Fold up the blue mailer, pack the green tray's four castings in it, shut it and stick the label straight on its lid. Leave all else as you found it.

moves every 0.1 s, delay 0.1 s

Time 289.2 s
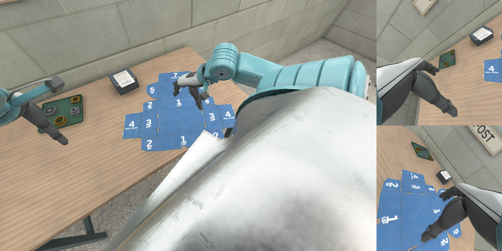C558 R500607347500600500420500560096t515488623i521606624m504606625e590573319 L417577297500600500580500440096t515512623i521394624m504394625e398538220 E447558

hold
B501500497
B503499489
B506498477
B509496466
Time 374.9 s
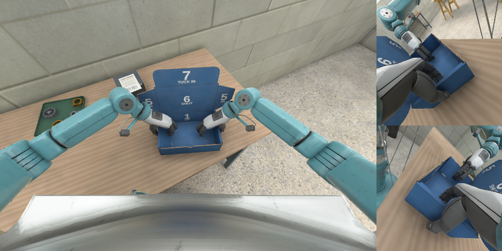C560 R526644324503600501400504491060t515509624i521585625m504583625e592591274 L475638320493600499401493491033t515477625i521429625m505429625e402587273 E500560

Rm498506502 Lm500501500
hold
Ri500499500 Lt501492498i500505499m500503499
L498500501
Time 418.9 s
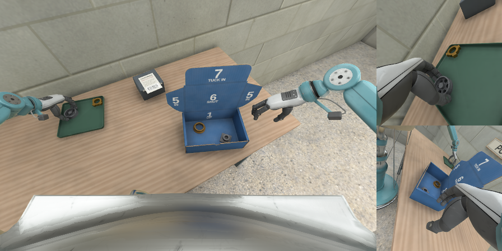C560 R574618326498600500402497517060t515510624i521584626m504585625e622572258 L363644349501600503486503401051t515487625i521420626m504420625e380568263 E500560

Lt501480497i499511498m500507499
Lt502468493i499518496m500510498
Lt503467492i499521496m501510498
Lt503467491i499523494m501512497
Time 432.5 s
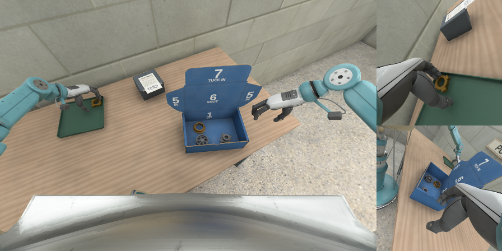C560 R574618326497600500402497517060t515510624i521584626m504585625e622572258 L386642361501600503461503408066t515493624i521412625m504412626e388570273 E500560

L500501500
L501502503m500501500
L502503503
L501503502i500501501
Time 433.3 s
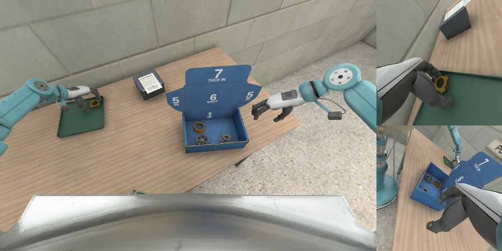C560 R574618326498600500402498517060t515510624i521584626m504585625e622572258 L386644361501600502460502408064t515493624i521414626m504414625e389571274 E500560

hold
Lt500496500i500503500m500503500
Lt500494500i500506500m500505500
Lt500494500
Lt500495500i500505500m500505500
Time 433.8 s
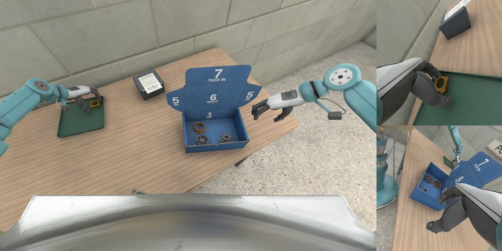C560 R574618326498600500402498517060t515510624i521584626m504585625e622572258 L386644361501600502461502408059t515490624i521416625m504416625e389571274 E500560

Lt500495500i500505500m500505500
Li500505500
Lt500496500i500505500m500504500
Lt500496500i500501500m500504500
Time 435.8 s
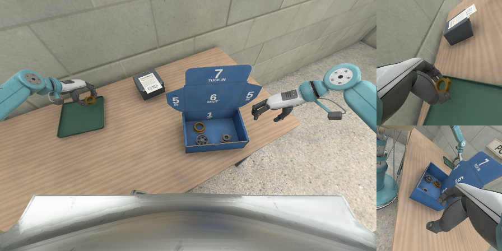C560 R574618326498600500402497517060t515510624i521584626m504585625e622572258 L387632360501600502461502408042t515482624i522425625m504424625e384566271 E500560

L540482481500509499500
L548491478500511499500e489491487
L550494477500511500500
L551495476500510500500
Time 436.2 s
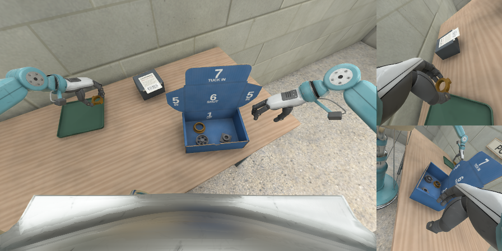C560 R574618326497600500402497517060t515510624i521584626m504585625e622572258 L404625352501600503449503414042t515482624i522425625m504424625e377561264 E500560

L551496476500510499500
L550496476499510499500
L550496477499510499500
L551496477500510499500
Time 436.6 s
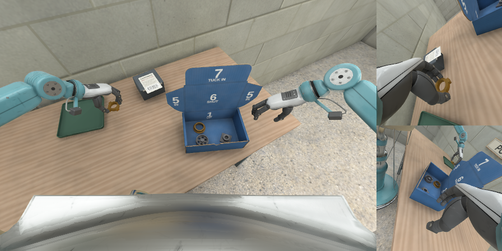C560 R574617326498600500402498517060t515510624i521584626m504585625e622572258 L425623342501600502438502422042t515482624i522425625m504424625e376560261 E500560

L550496476500510500500
L550496476500510500500t504467490
L550496477500510500500
L550496477499510500500
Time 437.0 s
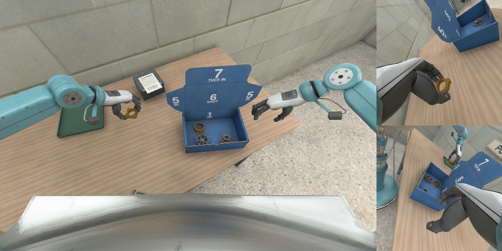C560 R574617326498600500402498517060t515510624i521584626m504585625e622572258 L449621331502600502426503433042t516482624i522425625m504424625e379565265 E500560

L550495477499510499500
L551495478500510499500e519512518
L552496480500510500500
L553497486500509500500
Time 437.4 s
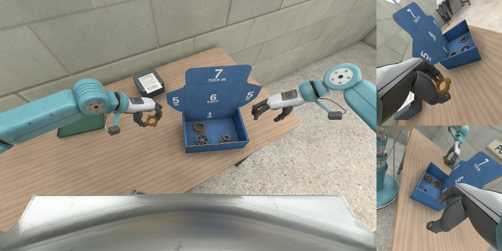C560 R574618326498600500402498517060t515510624i521584626m504585625e622572258 L471620322502600501417502444041t516482624i522425625m504424625e387571272 E500560

L554497493500508499500
L554498501500506499500
L554499507500505500500
L554499512500505500500
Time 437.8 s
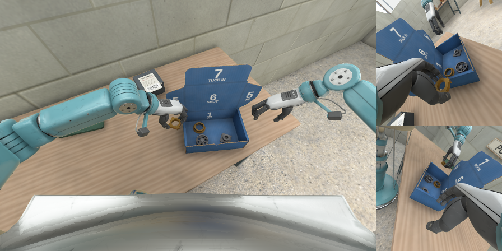C560 R574618326498600500402498517060t515510624i521584626m504585625e622572258 L491619321502600501412503452041t516482624i522425625m504424625e399576280 E500560

L554499514500505500500
L553499515500504499500
L553499514500504499500
L553500514501504500500
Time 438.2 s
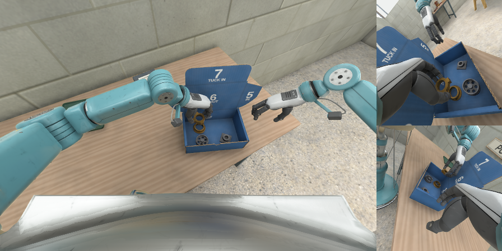C560 R574618326498600500402498517060t515510624i521584626m504585625e622572258 L514619327502600500409502458041t516482624i522425625m504424625e420579291 E500560

L551503514501504500500
L539516511501503499500
L524530508501502499500
L510541504e516509493
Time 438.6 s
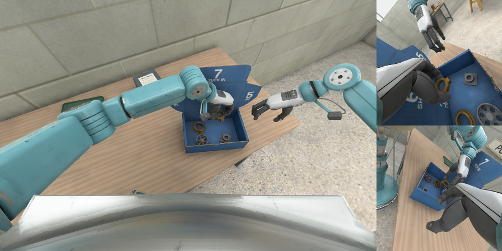C560 R574618326498600500402498517060t515510624i521584626m504585625e622572258 L533625332502600501407502463041t516482624i522425625m504424625e444578295 E500560

L503542502
L499535500
L499526500
L499519500
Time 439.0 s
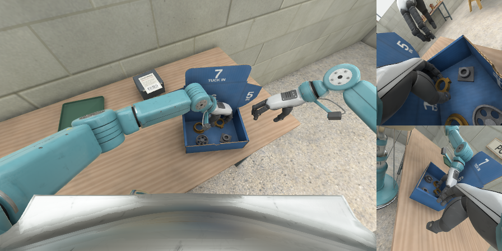C560 R574618326498600500402498517060t515510624i521584626m504585625e622572258 L534639333503600501407503463041t516482624i522425625m504424625e447582292 E500560

L500513500
L500507500
hold
hold
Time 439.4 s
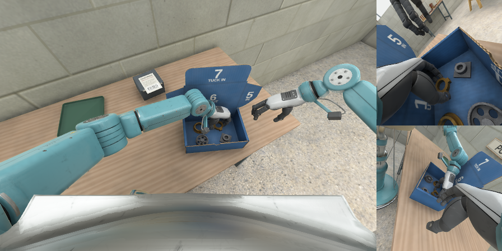C560 R574618326498600500402497517060t515510624i521584626m504585625e622572258 L534644333503600501407503463041t516482624i522425625m504424625e448583290 E500560

hold
Lt501483497i498511498m501506499
Lt500501500i500501500m500501500
Li500499500m500499500
Lt500501500i501499500m500498500
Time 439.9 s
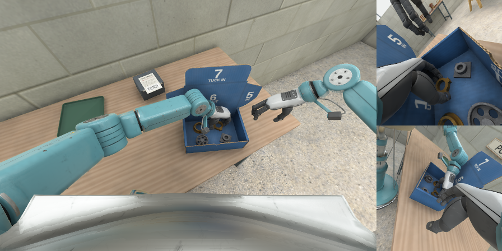C560 R574618326498600500402497517060t515510624i521584626m504585625e622572258 L534644333503600501407503463043t516483624i522424625m504424625e448583290 E500560

Lt500501500i500498500m500498500
Lt500502500i500498500m500497500
Lt500506500i499493500m500494500
Lt499504500i499495500m500496500
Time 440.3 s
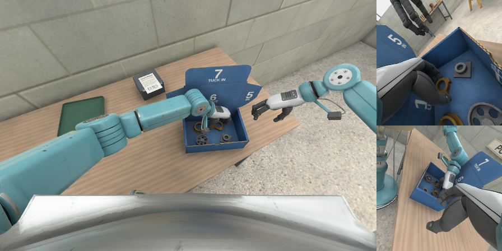C560 R574618326498600500402497517060t515510624i521584626m504585625e622572258 L534644333503600501407503463051t516487624i522420625m504420625e448583290 E500560

Li499497500m500498500
Lt499500500
L500494500
L500482500
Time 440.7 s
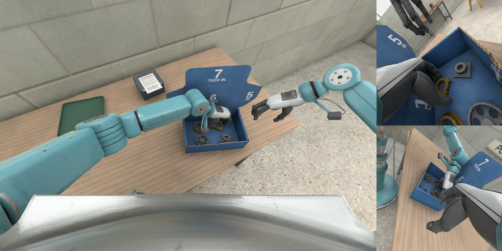C560 R574618326498600500402497517060t515510624i521584626m504585625e622572258 L534643333503600501407503463056t515489624i521417625m504418625e448583291 E500560

L500469500
L500459500
L495456499
L487457496
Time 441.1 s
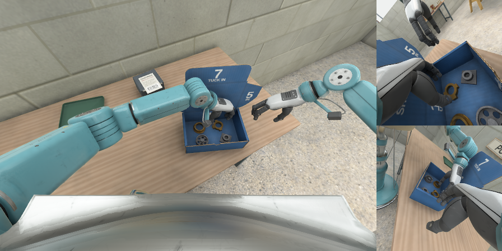C560 R574618326497600500402497517060t515510624i521584626m504585625e622572258 L534627333503600502407503463056t515489624i521417625m504418625e444579294 E500560

L474468492
L458483489e456496500
L447496486499501501500
L444500485
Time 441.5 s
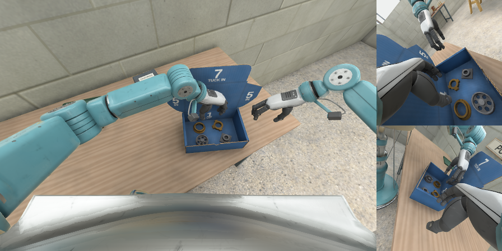C560 R574618326497600500402497517060t515510624i521584626m504585625e622572258 L518618328503600502407503463056t515489624i521417625m504418625e427577294 E500560

L445500484
L445500484
L445500485
L447500485
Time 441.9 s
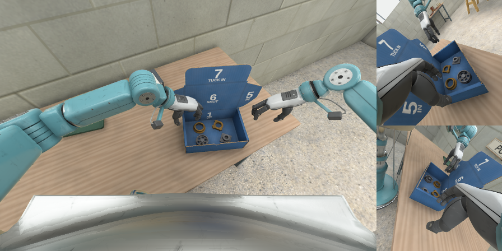C560 R574618326497600500402497517060t515510624i521584626m504585625e622572258 L497618322502600501407503464056t515489624i521417625m504418625e410577288 E500560

L455499487
L467500491
L480500495500501500500
hold
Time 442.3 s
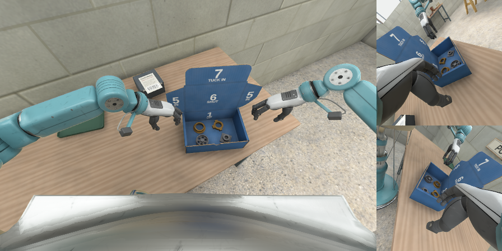C560 R574618326497600500402497517060t515510624i521584626m504585625e622572258 L480618317503600501407503464056t515489624i521417625m504418625e392572277 E500560

L498500500
hold
hold
B500496502
B501484506
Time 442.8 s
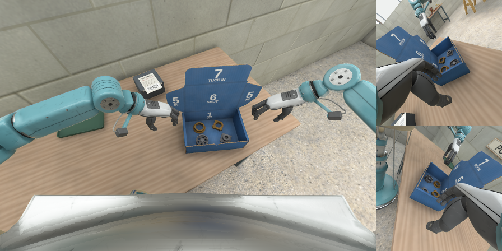C560 R574618326498600500402498517060t515510624i521584626m504585625e622572258 L479618317503600501407503465056t515489624i521417625m504418625e391572276 E500560

B502469511
B502456516
L503500500 B503448520
B503446521
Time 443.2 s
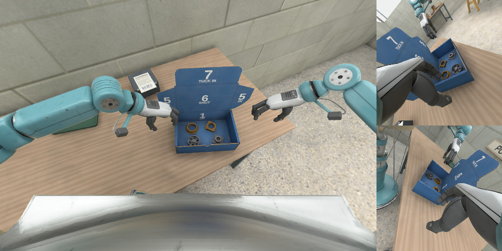C560 R574618326498600500402498517060t515510624i521584626m504585625e622572258 L479618317503600501407503465056t515489624i521417625m504418625e391572277 E500560

B503450519
B503459516
B502473511
hold
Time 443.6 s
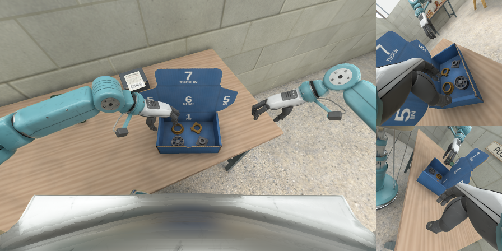C560 R574618326497600500402497517060t515510624i521584626m504585625e620572257 L479618317502600501407503465056t515489624i521417625m504418625e389572277 E500560

hold
hold
hold
hold
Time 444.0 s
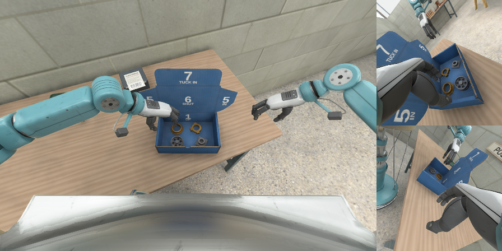C560 R574618326498600500402498517060t515510624i521584626m504585625e623572258 L479618317503600501407503465056t515489624i521417625m504418625e392572276 E500560

hold
hold
R495498499501496499500t500503500i500499499m500497500 L494499501501504501500t500497500i500503500m500503500
R489497499503492499500t500509500i500493499m500492500 L489497502502509501500t500491500i500508500m500508500
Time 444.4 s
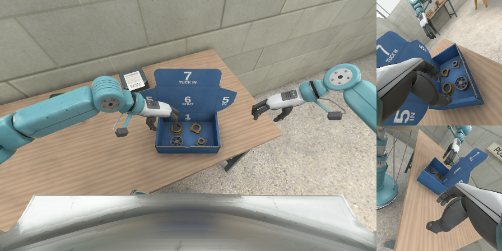C560 R574618326498600501401498515059t515510624i521584626m504584625e622572258 L478618317502600502406502467055t515488624i521418625m504418625e391571276 E500560

R482495498505487498500t500512500i500488500m500488500 L482496504504513502500t500488500i500512500m500512500
R478494497506484498500t500511500i500488500m500488500 L477495504504517502500t500498500i500502500m500501500
R477494497506482497500t500503500i500498500m500499500 L475495504504519503500t501488498i500508499m500504499
R477494498506482497500t501513497i500492498m500496499 L475495504505519503500t500498500i500504500m500504500
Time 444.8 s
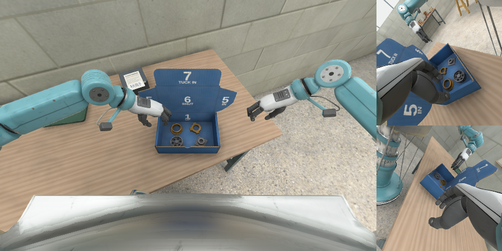C560 R565615325500600509400501493035t515522624i521572625m504572625e619574263 L469616319500600507401501489038t515479624i521426625m504425625e387566275 E500560

R478493499506482498500t500502500i500497500m500497500 L475495504505519503500t500497500m500505500
R480493500506482498500t500505499i500496500m500497500 L474495505505519503500t500498500i500503500m500501500
R484494501506481497500t501513497i499490498m500494499 L476495505505519503500t501485497i499510498m500504499
R487494503506481497500t500501500i500499500m500499500 L478495506505519503500t500499500i500502500m500501500
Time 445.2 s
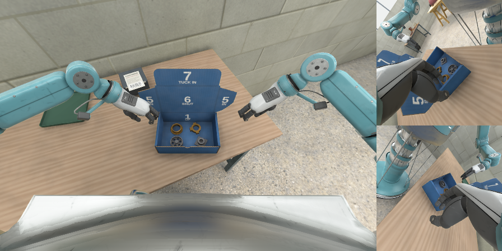C560 R558613325500599517405505471027t515527623i521568625m504570625e616575267 L460614321499599514401497513029t516475624i521432625m504430625e384563274 E500560

R489493506506482496500t500495502i500503501 L480495507505520503500t499504501i500497501
R492493509506483495500m500502501 L482494508505520503500
R496493511507483495500 L484494509505519504500i500497500
R499493513507483494500t500498500 L486494511506518506500t500501500
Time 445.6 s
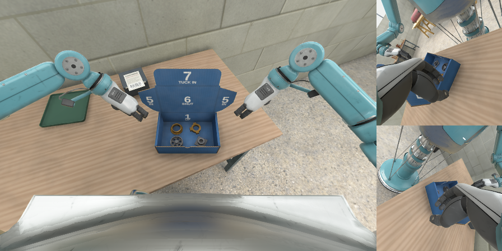C560 R554610329501596527418517445028t515525625i521569625m504569625e610574276 L451611325500598522410490543029t515475624i521431626m504431625e384560275 E500560

R502493515507483494500 L488493514507517506500
R504494516507483494500 L490493515507517506500
R505494516507484495500 L493494516507517506500
R504494514506485495500 L495494516507517506500
